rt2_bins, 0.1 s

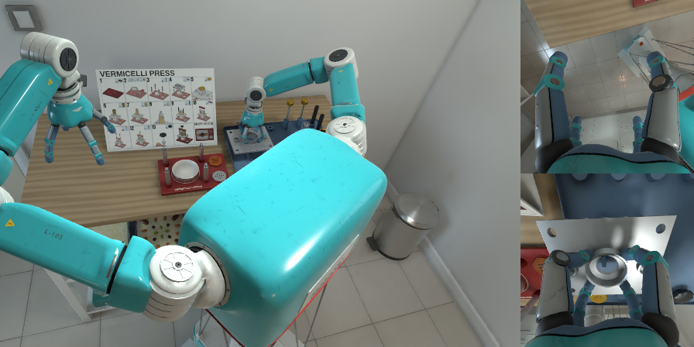R 444 -387 92, 0 0 -100, -98 -22 0, 53, tips 0 -33 122, 33 0 123, 0 33 123, -33 0 123. L 449 206 410, 0 0 -100, 0 -100 0, 126, tips 0 73 123, 73 0 123, 0 -73 123, -73 0 123. Base. Camera -186 401 973, 39 -56 -73, -73 -67 12

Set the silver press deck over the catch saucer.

0 132 144 136 128 128 128 178 128 128 128 128 128 128 128 128 128 128 128 128 128 128 128 128 128 128 0 128 128 128 128 128 128 128 128 128 128 128 128 128 128 128
